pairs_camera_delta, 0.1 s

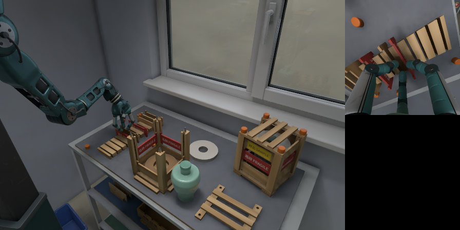R -249 65 1184, 3 85 53, -99 -6 16, 21, tips 0 -19 152, 16 9 152, -16 9 152. Base. Camera 775, -4 -85 -53

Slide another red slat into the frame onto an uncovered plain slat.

position x=-1 y=+1 z=+2 rotation rx=+0.3 ry=-0.3 rz=-0.5 grip=+1 thumb thumb_x=+0 thumb_y=+0 thumb_z=+1 index index_x=+0 index_y=+0 index_z=+0 middle middle_x=+0 middle_y=+0 middle_z=+0
